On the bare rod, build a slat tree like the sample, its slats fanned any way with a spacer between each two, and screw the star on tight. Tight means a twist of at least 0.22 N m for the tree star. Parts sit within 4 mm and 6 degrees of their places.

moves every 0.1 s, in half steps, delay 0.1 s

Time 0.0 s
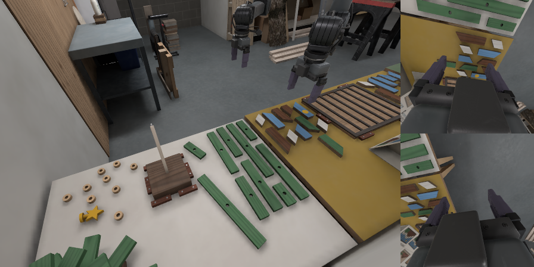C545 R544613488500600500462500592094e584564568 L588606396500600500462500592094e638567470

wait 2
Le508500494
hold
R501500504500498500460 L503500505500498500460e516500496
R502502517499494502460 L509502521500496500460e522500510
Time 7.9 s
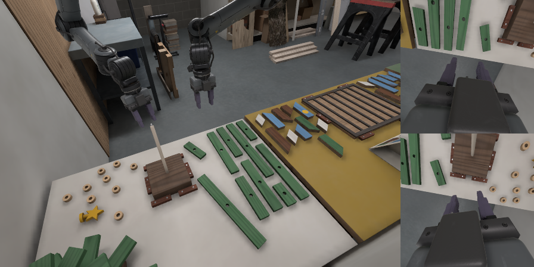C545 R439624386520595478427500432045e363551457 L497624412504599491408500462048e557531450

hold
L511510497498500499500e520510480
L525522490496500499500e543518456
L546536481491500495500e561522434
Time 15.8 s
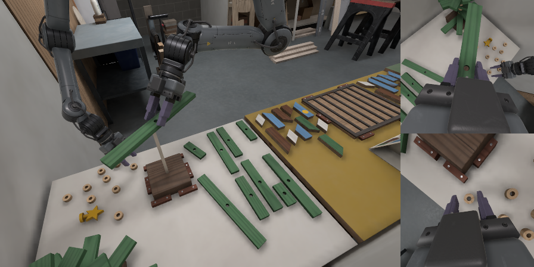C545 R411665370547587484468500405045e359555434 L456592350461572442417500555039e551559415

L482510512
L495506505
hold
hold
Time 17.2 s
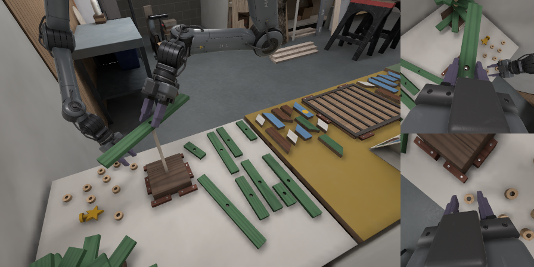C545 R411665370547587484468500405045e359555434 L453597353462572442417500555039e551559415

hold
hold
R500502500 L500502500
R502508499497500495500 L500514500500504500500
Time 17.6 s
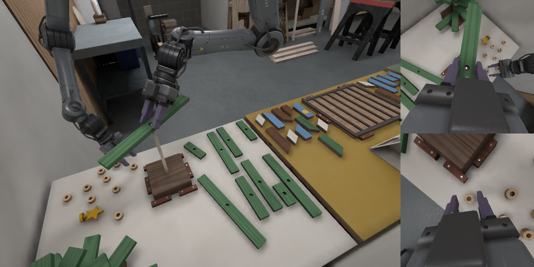C545 R411665370547587484468500405045e359555434 L453598353462572442417500555039e551559414

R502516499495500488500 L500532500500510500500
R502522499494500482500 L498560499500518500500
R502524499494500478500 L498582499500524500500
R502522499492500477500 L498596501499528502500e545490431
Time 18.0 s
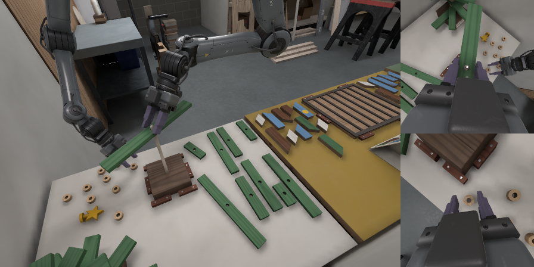C545 R412669370556581481467500405045e362557431 L452608353456572446423501563039e558558406

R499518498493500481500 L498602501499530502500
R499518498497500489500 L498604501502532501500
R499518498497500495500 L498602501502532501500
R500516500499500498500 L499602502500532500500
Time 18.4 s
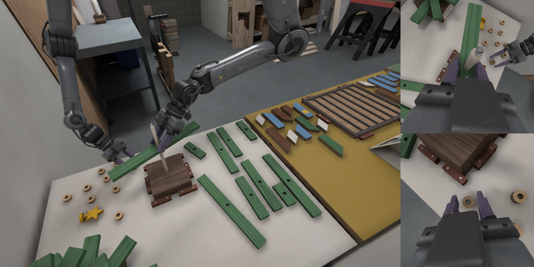C545 R412673370565572478468500405045e366559425 L452631353445572457439500579039e562557394

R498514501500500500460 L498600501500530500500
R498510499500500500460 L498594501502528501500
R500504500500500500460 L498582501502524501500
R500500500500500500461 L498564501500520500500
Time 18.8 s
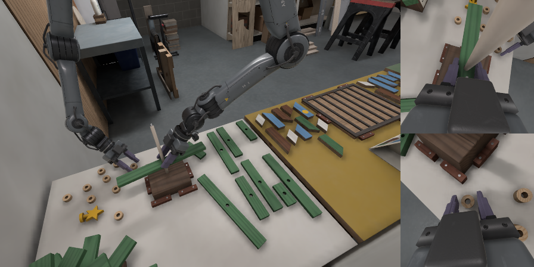C545 R412676370566572477468500405031e368560422 L452653353437572470457500590039e557560386

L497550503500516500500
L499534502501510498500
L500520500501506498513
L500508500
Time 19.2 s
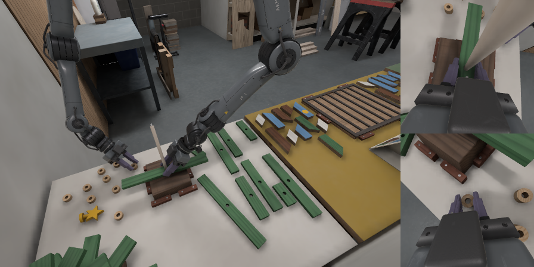C545 R412676370566572477468500405028e368559422 L452662354435572477467500594039e552562383

L500502500
hold
hold
hold
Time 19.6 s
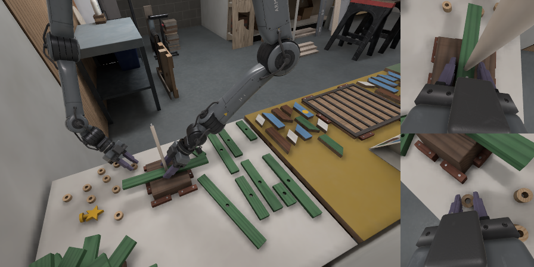C545 R412676370566572477468500405028e368559422 L452663354434572477467500594052e552562383

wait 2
R501488498 L512490503
R502472499 L529476508
R506450500 L550460513500496500500
R511428499 L566448516500490500500
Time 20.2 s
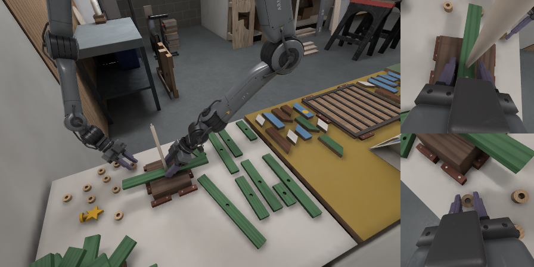C545 R412672370566572477468500405029e364558428 L456659355435572477467500594052e560558384

R516410496500502500500 L572446511501480498500e573458521
R523400492501504498500 L567450503501470496500
R528398489501504498500 L561456498503464497500
R530400489 L558462493503464497500
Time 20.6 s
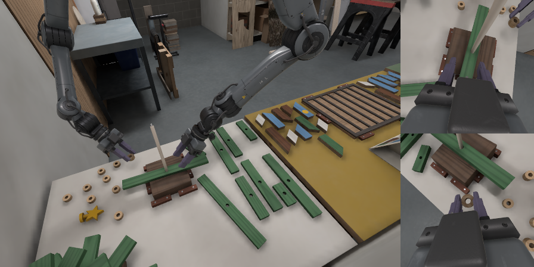C545 R416651368565572476466500406029e355551440 L471648357441574467451500587052e573550391

R534400488500504500500 L556466486501464496500
R535400485 L554470483501464496500
R537402485499504498500 L550472482502464499500
R539402486499504498500 L548476476503464497500
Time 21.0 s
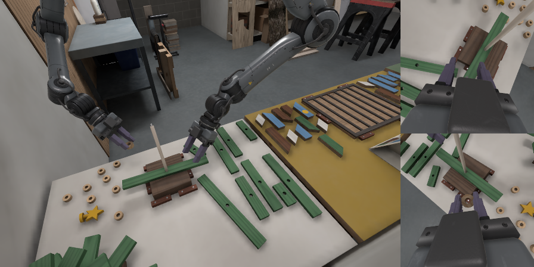C545 R423629365564573474463500407028e350546445 L484641354454576454429500571052e579545397

R543404487501504498500 L547480471503464497500
R542406482500504500500 L544484468503464497500
R546406481500504500500 L542488466503464497500
R550410482501504498500 L539490463502464499500
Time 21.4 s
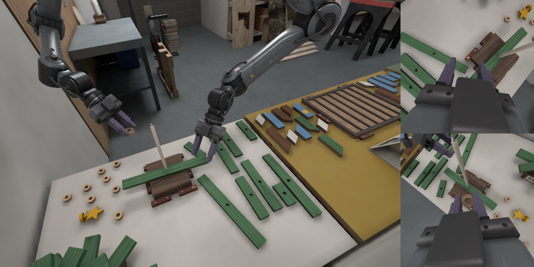C545 R433608362563572472460500408028e349545443 L494636347469578446413500549052e579544401

R553418481 L537492460504464499500e490508506
R555432480500502500500 L534494457505464497500e487512501
R558456478500502500500 L533496455505464497500
R558480478500502500500 L532500457504464499500
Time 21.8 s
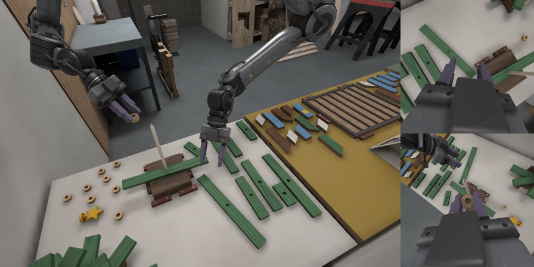C545 R445591358563572470458500409028e354551434 L502635338486580442403500523052e577546402

R555502481 L532504457504464499500
R545514485 L531506454504464499500
R525520490 L529510454504464499500
R509518496 L530516456504464501500
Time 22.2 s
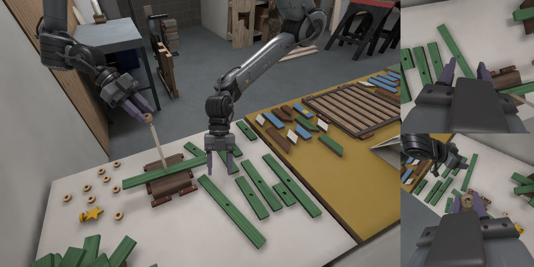C545 R455592354563572470457500410028e361556429 L509636328502582443400500496052e570551402

L528524458504466501500
R500502500 L527534462504466499500
L521546468504464501500
R500500500 L516556479504464501500
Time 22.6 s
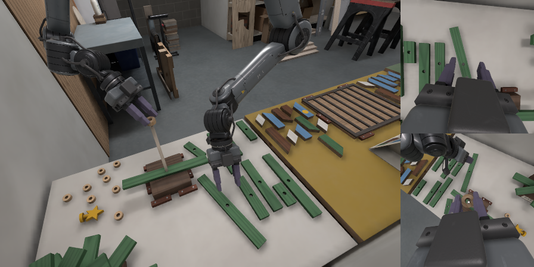C545 R456594354563572470457500410028e362556430 L515642319517584449405500469052e560558401

L508564492504466501500e440530486
L501568502503466503500
L497564510503470503500
L492556516504476501500
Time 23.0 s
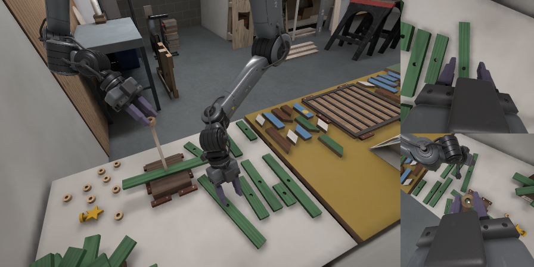C545 R456594354563572470457500410028e362557429 L516657318528586457416499445052e546564398

L494540515502488501500
L496524507
L501512504
hold
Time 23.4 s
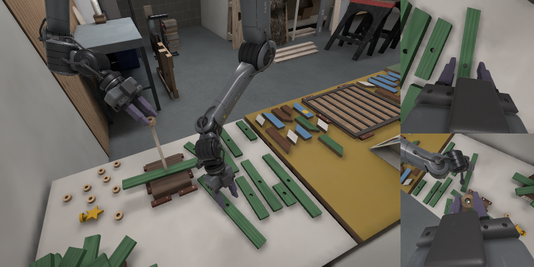C545 R456594354563572470457500410028e362557429 L515665321531586460421500439052e540565398

hold
hold
hold
R500502500
R500504500
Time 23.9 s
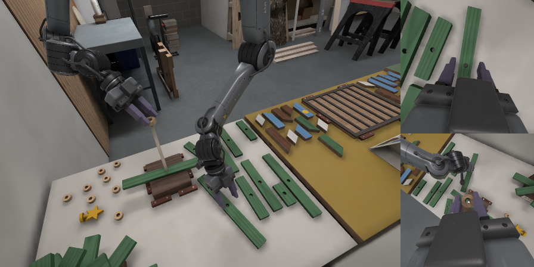C545 R456594354563572470457500410028e362557430 L515665321531587460421500439052e540565398

R500508500
R500510500
R500512500
R500512500
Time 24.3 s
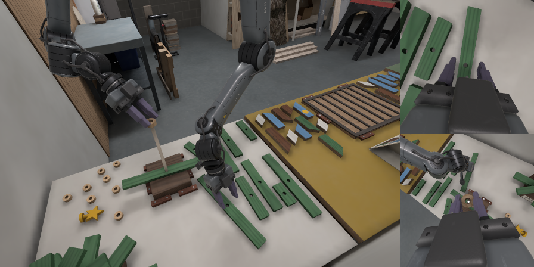C545 R456596354563572470457500410028e362557430 L515665321531587460421500439052e540565398

R500510500
R500510500
R500508500
L500500500
